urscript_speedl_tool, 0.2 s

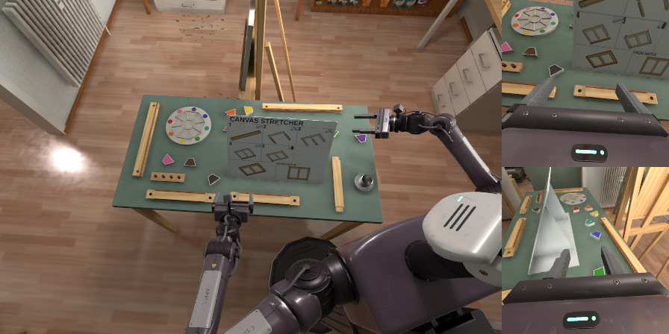R 428 892 581, -88 40 26, 25 -8 96, 54. L -61 912 279, 3 64 77, 100 0 -4, 110. Base. Camera 1089, 0 92 40, 100 0 0

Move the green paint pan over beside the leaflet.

speedl(in_tool([-0.165, 0.055, 0.145, 0.08, -0.30, 0.08]), a=5) # right
rq_move(129) # right
speedl(in_tool([-0.180, -0.003, 0.049, 0.05, 0.10, -0.07]), a=5) # left
rq_move(0) # left
set_base([0.000, 0.000, 0.00])
